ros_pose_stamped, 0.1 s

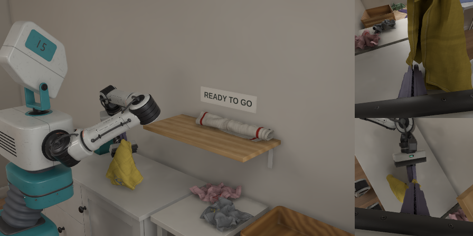R 406 -83 279, 41 24 -88, 77 -62 19, 2. L 450 -91 103, -21 -81 -54, -97 26 0, 2. Base. Camera -529 -1360 839, 68 68 -29, 71 -71 -1
right_pose: {position: {x: 0.4064, y: -0.0827, z: 0.2794}, orientation: {x: -0.865, y: -0.438, z: -0.243, w: 0.015}}
right_gripper: {position: 0.0021}
left_pose: {position: {x: 0.4496, y: -0.0909, z: 0.1026}, orientation: {x: 0.535, y: -0.697, z: 0.292, w: 0.378}}
left_gripper: {position: 0.0020}
base: {forward: 0.0000, left: 0.0000, turn_left: 0.000}

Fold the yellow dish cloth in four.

right_pose: {position: {x: 0.4044, y: -0.0789, z: 0.2885}, orientation: {x: -0.832, y: -0.503, z: -0.237, w: -0.005}}
right_gripper: {position: 0.0000}
left_pose: {position: {x: 0.4498, y: -0.0745, z: 0.1108}, orientation: {x: 0.547, y: -0.693, z: 0.292, w: 0.368}}
left_gripper: {position: 0.0000}
base: {forward: -0.0001, left: 0.0001, turn_left: 0.000}
